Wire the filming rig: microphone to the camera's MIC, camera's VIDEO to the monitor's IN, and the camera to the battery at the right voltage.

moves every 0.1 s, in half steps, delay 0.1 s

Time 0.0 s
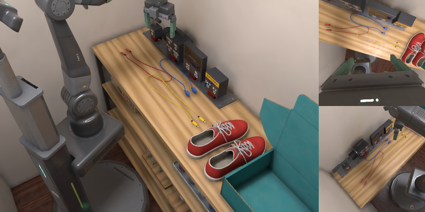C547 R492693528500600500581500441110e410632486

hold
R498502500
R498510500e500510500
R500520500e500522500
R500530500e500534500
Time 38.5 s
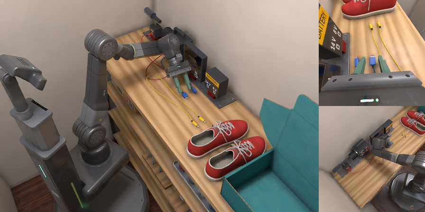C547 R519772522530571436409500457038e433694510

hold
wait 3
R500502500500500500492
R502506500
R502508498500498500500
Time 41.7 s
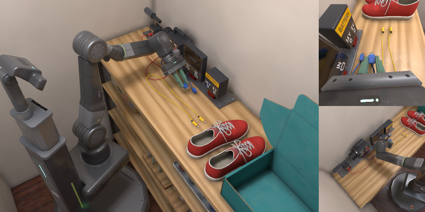C547 R518764526550570450430500429020e423690502

R488474536502462498500
R485480542500462498500
R484486546500462500500
R486492546500462500500
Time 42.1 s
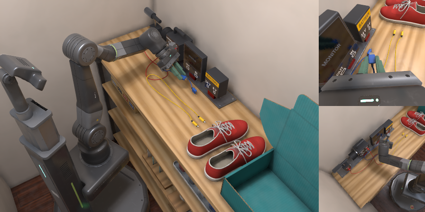C547 R516758534563570467452501412020e416688495

R486496546502462500500
R484502548502462500500
R484504548500462500500
R484506546500462500500
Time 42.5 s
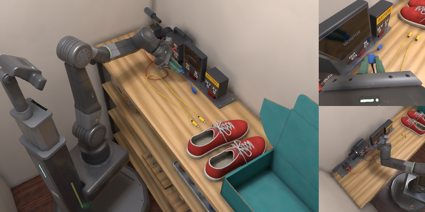C547 R513758544570570486479501402020e412687491

R484506546502462500500
R482508548502462500500
R482510548500462500500
R484510546500462500500
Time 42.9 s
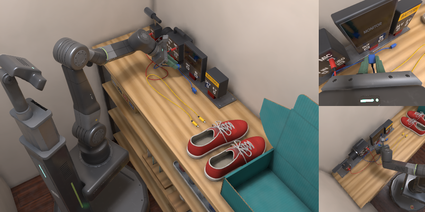C547 R509759555571570506507501400020e410687488

R484510546502462500500
R482512546502462500500
R482512546500464500500
R482512546500470500500
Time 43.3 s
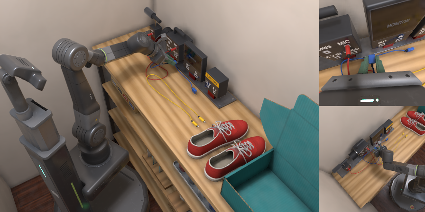C547 R506762565566570526535501406020e409687488

R482512546500476500500
R485510538500484500500
R489508529
R491504519
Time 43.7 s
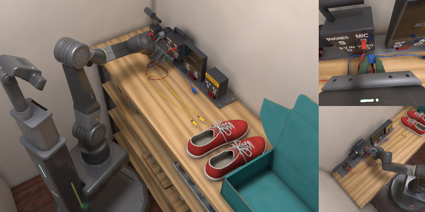C547 R502764574561570537552501414020e411687490

R492502511
hold
hold
R500500500
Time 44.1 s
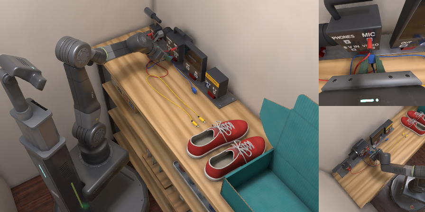C547 R501765577560570538552501415020e411687491

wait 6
R502500500
R508500503
R511500508500498502500
R513498508
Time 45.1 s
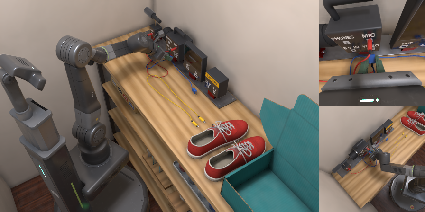C547 R502765578560570538552501415020e412687492

R515498509
R515498509
R516498511
R520500512
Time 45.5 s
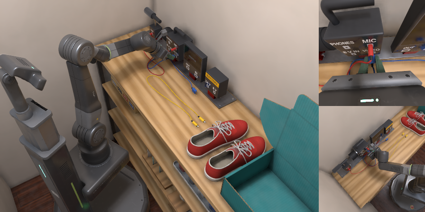C547 R505765580559571538553501415020e414688495

R522500514
R524500514
R520500512
hold
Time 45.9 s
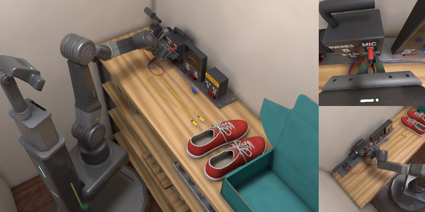C547 R506765581559572537553501415020e415688497

R513500508
R506500503
R500500500
R498500498
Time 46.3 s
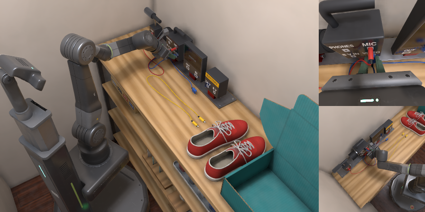C547 R506765581559571538553501415020e415688497

R498500498
hold
hold
R498500498500500502514
hold
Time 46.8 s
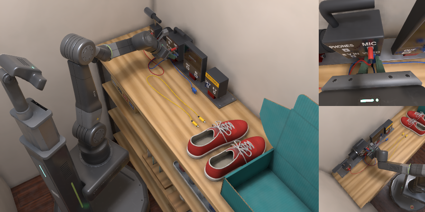C547 R506765580560571538553501415020e415688496

hold
hold
R498498500
hold
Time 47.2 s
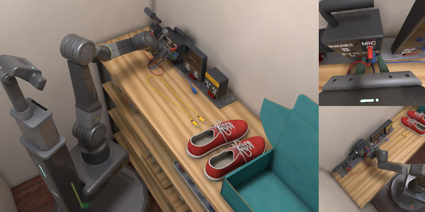C547 R506765580559571538553502415034e414688496

hold
hold
R484490489500502500500
R471482479500504498500
R472482473498508498500
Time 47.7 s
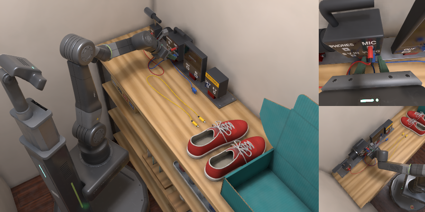C547 R505765580559571538552502415034e414688495

R483488471496514497476
R497490457492522497500
R510490441490530496500
R524496433490534496500
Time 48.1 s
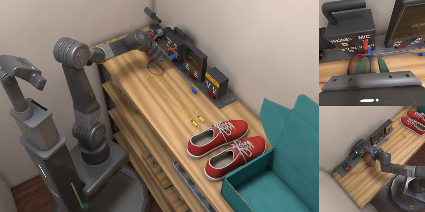C547 R501762573564571529543498410034e410687489

R534500435490534496500
R541504436490534498500
R543506438490532498500
R545508441490532498500
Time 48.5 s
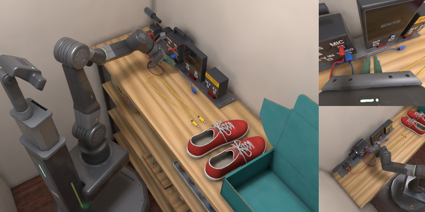C547 R508761558570571508520491402009e411687490

R544508443488534498500
R546512443488534500500
R548512443490534500500
R548514445490534500500
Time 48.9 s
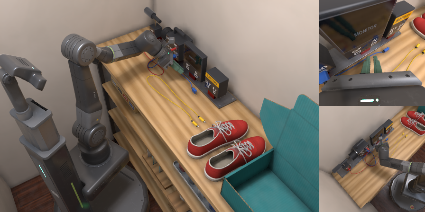C547 R518763546570570485495483402009e417688496

R546516447490532500500
R543520451490532500500
R540522454489530502500
R530520469494520501500
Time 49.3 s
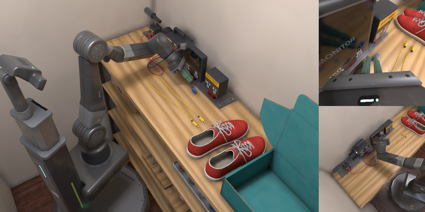C547 R528767534563569463472476407009e426691504

R515514482496510499500
R510512490498506502500
hold
hold
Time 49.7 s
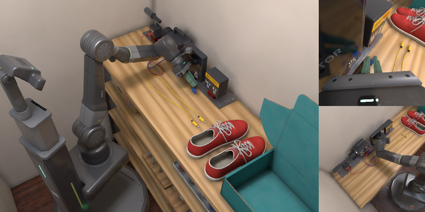C547 R531770530559567456464474411009e431692507

hold
hold
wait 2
R506504499497508504500
R509506497497510506500
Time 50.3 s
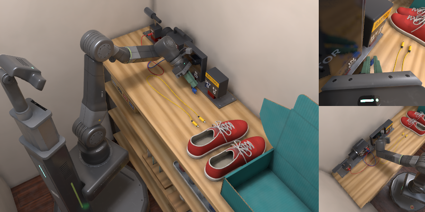C547 R532770530560567456464474410009e431692507

R513506498497512506500
R514508498497512506500
R516516499
R515522496
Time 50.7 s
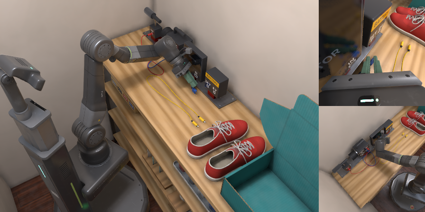C547 R531770530559567456463474411009e431693507

R515526496
R513522498
R505518495
R497516491
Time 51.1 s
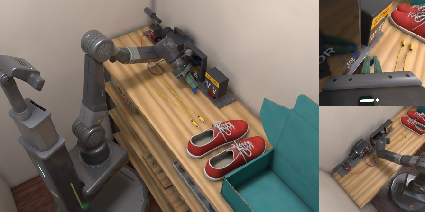C547 R532772529559568457462476411009e432693507

R488512488
R482514485497510506500
R480516486510506500500
R480520486525504494500
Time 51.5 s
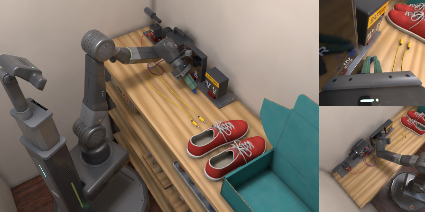C547 R531772528558567454459476412010e431692507

R482524487532502491500
R486526489530500493500
R493518495519500497500
R498510500506500501540
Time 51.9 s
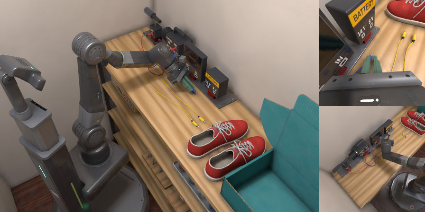C547 R527773526564570469457499410010e425690500

R498502502499500504540
R495496503499500504540
R495494503499500504540
R496496501500500502540
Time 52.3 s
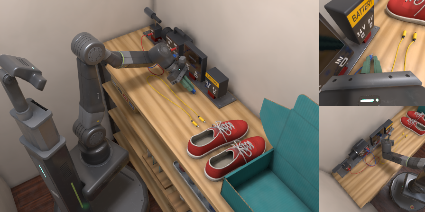C547 R527773526564571469457499410018e423690499

R498500500500500500525
hold
hold
R498498500
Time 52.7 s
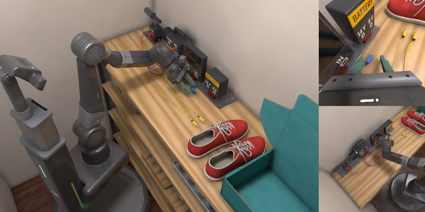C547 R527773527563571469457499410052e423689499

hold
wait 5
R500496500498500502460
R504492503495498503460
R509492506487496506460
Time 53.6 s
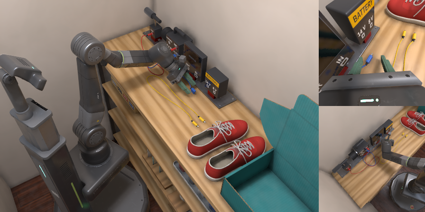C547 R527772527563571469457498410053e423689499

R515494509478496508500
R516498511474496512463
R517498509474496512500
R511498506481496507500
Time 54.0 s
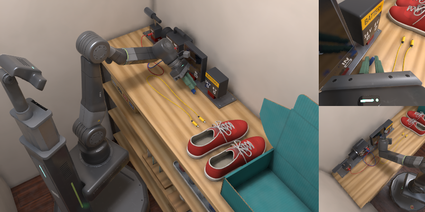C547 R530771528559570461460483410013e428691504

R506498503489498504500
R502500502496498501500
hold
R502508502
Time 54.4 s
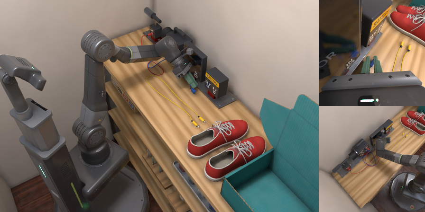C547 R532771529558569456463473411010e431692507

R500516500
R500518500
R500512500
R493506495
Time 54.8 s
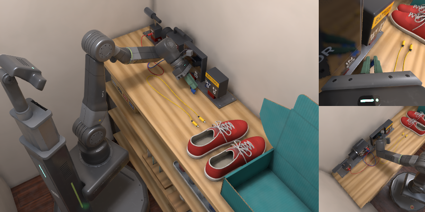C547 R532773529558568456464473411010e432693507

R486504489
R480504488
R480506486502502500500
R482508489515502496500
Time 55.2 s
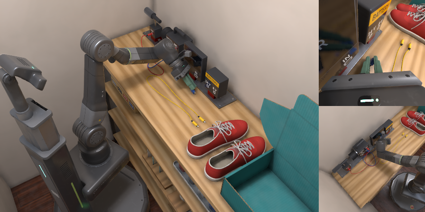C547 R529773528558568455463473411011e430692506

R486510489528500491500
R489512492535500488500
R493512495533500487500
R497498495520500491500
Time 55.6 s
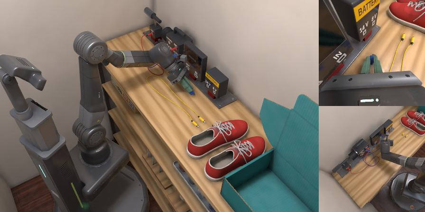C547 R526775526562571467462490408010e425690500

R496490497509500497540
R496484501502500500540
R495484503500500500540
R497490504500500500540
